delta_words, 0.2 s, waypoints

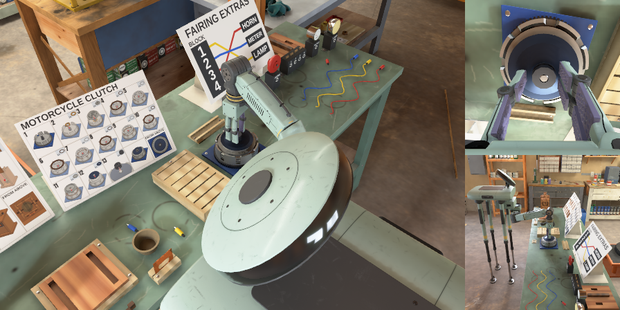R 4 913 991, 0 100 1, -56 1 -83, 46. Base. Camera 1837, -1 72 70, 100 1 0

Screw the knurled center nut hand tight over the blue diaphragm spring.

R left 1 down 1 ccw 31 B500500500
